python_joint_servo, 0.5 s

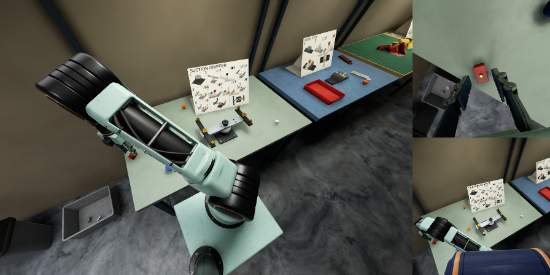R joints -41 51 -12 85 14 45 65, 506 308 62, 0 0 -100, -67 -74 0, 46. Torso joints 454. Base. Head -27 55. Camera -16 102 719, 51 -26 -82, -46 -89 0
arm.servo_j([-0.717, 0.896, -0.215, 1.491, 0.242, 0.784, 1.143])
arm.gripper.move(0.046)
torso.move(0.454)
base.move(0.000, 0.000, 0.000)
head.move(-0.474, 0.960)

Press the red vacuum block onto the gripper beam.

arm.servo_j([-0.708, 0.957, -0.202, 1.484, 0.253, 0.728, 1.135])
head.move(-0.473, 0.960)
